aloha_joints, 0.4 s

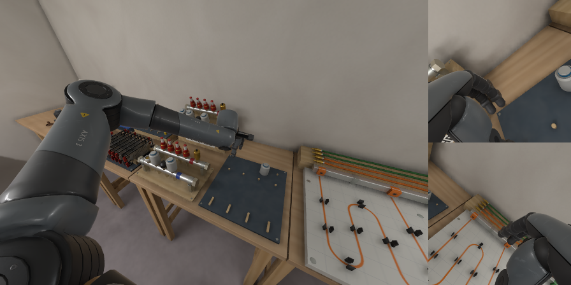R joints 75 138 -42 133 121 -69 27, 401 -365 404, -1 0 -100, 100 0 -1, 96, tips 17 -13 122, 29 106 123, 6 107 125, -18 107 121. L joints 101 62 -108 105 64 -46 76, 662 134 150, -1 1 -100, -100 7 1, 51, tips 17 -13 124, 27 -80 125, 6 -80 125, -13 -40 67. Torso joints 663. Base. Head 22 36. Camera 132 33 574, 75 30 -58, 37 -93 0
[1.761, 1.084, -1.890, 1.840, 1.120, -0.810, 1.318, 0.53, 0.017, -0.013, 0.124, 0.027, -0.080, 0.125, 0.006, -0.080, 0.125, -0.013, -0.040, 0.067, 1.302, 2.407, -0.728, 2.325, 2.115, -1.201, 0.469, 1.00, 0.017, -0.013, 0.122, 0.029, 0.106, 0.123, 0.006, 0.107, 0.125, -0.018, 0.107, 0.121, 0.663, 0.000, 0.000, 0.000, 0.384, 0.621]

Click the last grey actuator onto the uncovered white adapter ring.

[1.717, 0.759, -1.847, 1.566, 1.140, -0.837, 1.377, 0.53, 0.017, -0.013, 0.124, 0.027, -0.080, 0.125, 0.006, -0.080, 0.125, -0.013, -0.040, 0.066, 1.302, 2.407, -0.729, 2.325, 2.117, -1.201, 0.467, 1.00, 0.017, -0.013, 0.122, 0.029, 0.106, 0.124, 0.006, 0.107, 0.125, -0.018, 0.107, 0.121, 0.662, 0.000, 0.000, 0.000, 0.384, 0.621]
